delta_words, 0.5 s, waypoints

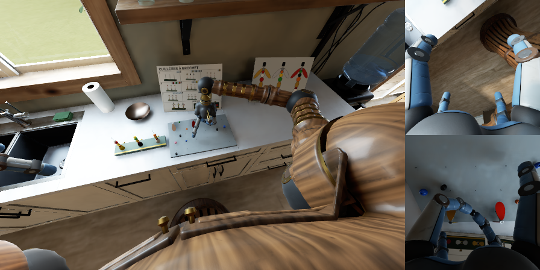R 19 699 548, 0 100 0, -82 0 57, 10, tips 0 -15 162, 127 0 172, 0 14 162, -129 0 171. L -412 265 40, 0 100 0, 90 0 44, 195, tips 0 110 179, 110 0 179, 0 -110 179, -110 0 179. Base. Camera 750, 0 84 54, 100 0 0

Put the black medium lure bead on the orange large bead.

R left 83 up 54 near 36 cw 4 close 10t500503498i492500505m500496497r504500502 L left 1 tipaway 0r500500500 B500500500
